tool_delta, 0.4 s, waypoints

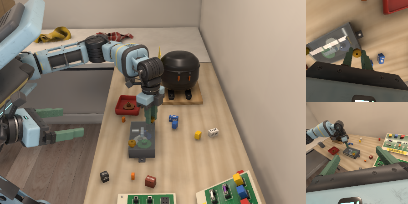R -224 463 654, 76 29 58, 62 -3 -79, 110. L -16 680 977, 0 100 0, 60 0 80, 25. Base. Camera 742, -1 53 85, 100 1 0

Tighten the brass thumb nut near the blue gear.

L500501499500500455515 B500500500
